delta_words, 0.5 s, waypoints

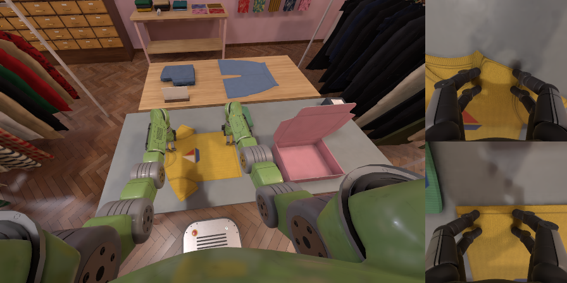R 105 757 532, 0 100 0, 13 0 -99, 56, tips 18 -36 147, 18 36 147, -18 36 147, -18 -36 146. L -256 757 485, 0 100 0, -13 0 99, 55, tips 18 36 147, 18 -35 146, -18 -35 147, -18 36 147. Base. Camera 773, 0 83 56, 100 0 0

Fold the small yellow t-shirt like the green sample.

R down 3 tipaway 0 close 14t500508500i500493500m500493500r500507500 L down 2 tipaway 0 close 14t500492500i500507500m500507500r500493500 B500500500
